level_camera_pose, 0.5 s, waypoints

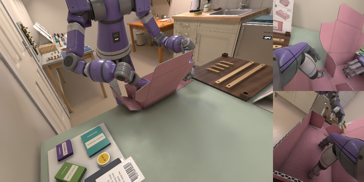R -10 465 633, 2 100 0, 90 -2 43, 93, tips 15 -7 125, 21 101 126, 4 101 125, -13 102 122. L 198 410 717, -68 62 -38, -50 -2 87, 37, tips 16 -23 123, 21 -75 125, 4 -76 125, -12 -77 121. Base. Camera 1261, -8 56 83, 99 14 0
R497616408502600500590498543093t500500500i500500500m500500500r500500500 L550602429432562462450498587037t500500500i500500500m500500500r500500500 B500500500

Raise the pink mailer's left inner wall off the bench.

R497619408500600500591500542078t503505502m498495501r500499500 L551601432436565460448501586047t500508500i500497500m500498500r500499500
